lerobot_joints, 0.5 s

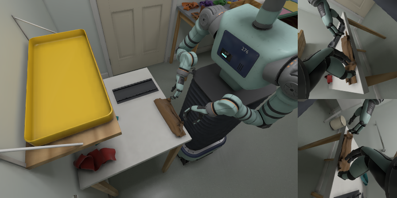R joints 10 29 -42 144 37 -98 18, 318 -83 51, 37 -16 -91, 46 89 3, 39, tips 12 13 104, 18 65 105, 3 65 105. L joints -9 2 -24 144 39 -102 -18, 317 99 49, 37 17 -91, -44 90 -1, 27, tips 12 -20 104, 18 -60 106, 3 -59 105. Torso joints 227. Base. Camera 673 336 709, -26 -53 -80, -91 40 3
{"right_j1.pos": 9.6, "right_j2.pos": 28.7, "right_j3.pos": -41.8, "right_j4.pos": 143.9, "right_j5.pos": 36.6, "right_j6.pos": -97.7, "right_j7.pos": 17.6, "right_grip.pos": 49, "right_thumb_x.pos": 12.5, "right_thumb_y.pos": 13.4, "right_thumb_z.pos": 104.2, "right_index_x.pos": 17.8, "right_index_y.pos": 65.3, "right_index_z.pos": 105.2, "right_middle_x.pos": 3.4, "right_middle_y.pos": 65.1, "right_middle_z.pos": 105.1, "left_j1.pos": -9.1, "left_j2.pos": 2.4, "left_j3.pos": -24.3, "left_j4.pos": 144.0, "left_j5.pos": 38.9, "left_j6.pos": -102.5, "left_j7.pos": -18.4, "left_grip.pos": 34, "left_thumb_x.pos": 12.4, "left_thumb_y.pos": -19.5, "left_thumb_z.pos": 104.5, "left_index_x.pos": 17.6, "left_index_y.pos": -59.5, "left_index_z.pos": 105.6, "left_middle_x.pos": 3.1, "left_middle_y.pos": -59.1, "left_middle_z.pos": 105.3, "t1.pos": 226.7, "forward.pos": 0.0, "left.pos": 0.0, "turn_left.pos": 0.0}

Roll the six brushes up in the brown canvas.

{"right_j1.pos": 2.2, "right_j2.pos": 13.3, "right_j3.pos": -30.5, "right_j4.pos": 143.2, "right_j5.pos": 38.4, "right_j6.pos": -106.1, "right_j7.pos": 15.9, "right_grip.pos": 82, "right_thumb_x.pos": 12.4, "right_thumb_y.pos": -0.9, "right_thumb_z.pos": 104.2, "right_index_x.pos": 17.8, "right_index_y.pos": 79.8, "right_index_z.pos": 105.3, "right_middle_x.pos": 3.4, "right_middle_y.pos": 79.6, "right_middle_z.pos": 105.1, "left_j1.pos": -5.5, "left_j2.pos": -4.7, "left_j3.pos": -20.6, "left_j4.pos": 142.6, "left_j5.pos": 41.9, "left_j6.pos": -113.9, "left_j7.pos": -7.0, "left_grip.pos": 41, "left_thumb_x.pos": 12.4, "left_thumb_y.pos": -17.0, "left_thumb_z.pos": 104.5, "left_index_x.pos": 17.6, "left_index_y.pos": -62.0, "left_index_z.pos": 105.6, "left_middle_x.pos": 3.1, "left_middle_y.pos": -61.7, "left_middle_z.pos": 105.3, "t1.pos": 226.5, "forward.pos": 0.0, "left.pos": 0.0, "turn_left.pos": 0.0}
